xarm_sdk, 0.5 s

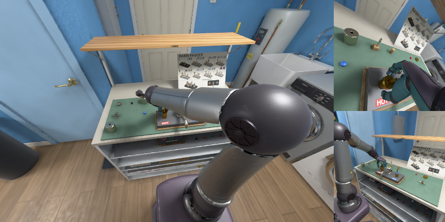R 487 101 92, -1 0 -100, 85 -52 -1, 47, tips 15 16 124, 24 77 126, 6 77 125, -10 40 66, -21 39 59. Base. Head -7 46. Camera 21 144 580, 69 -9 -72, -13 -99 0
arm.set_servo_cartesian([487.1, 100.8, 91.5, -179.3, 0.4, 58.6])
arm.set_gripper_position(412)
arm.move_thumb(15.1, 15.9, 124.4)
arm.move_index(23.8, 77.5, 125.7)
arm.move_middle(6.4, 77.4, 125.3)
arm.move_ring(-10.3, 40.4, 65.8)
arm.move_little(-21.3, 39.3, 59.3)
base.move(0.0, 0.0, 0.0)
head.move(-7.5, 45.8)

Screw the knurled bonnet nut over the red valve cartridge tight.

arm.set_servo_cartesian([486.2, 99.6, 92.4, -179.6, -0.2, 99.6])
arm.set_gripper_position(411)
arm.move_thumb(15.5, 15.2, 124.4)
arm.move_index(23.8, 77.3, 125.7)
arm.move_middle(6.4, 77.8, 125.3)
arm.move_ring(-10.4, 39.9, 65.8)
arm.move_little(-20.9, 39.4, 59.6)
base.move(0.1, -0.1, 0.0)
